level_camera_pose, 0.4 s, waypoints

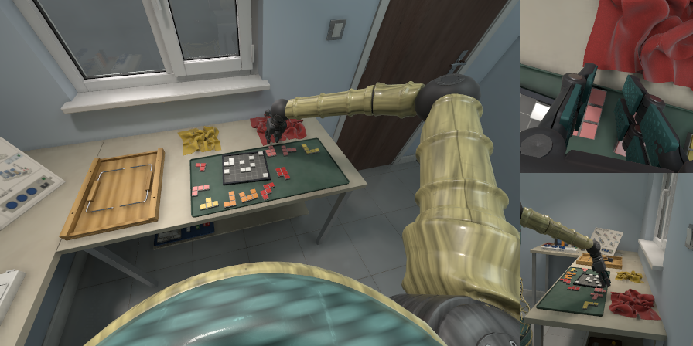R 63 629 799, -10 91 40, 97 0 25, 33. Camera 702, 0 75 66, 100 0 0
R516657450490591540597500525033

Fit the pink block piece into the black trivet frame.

R514666450490591540597500525033
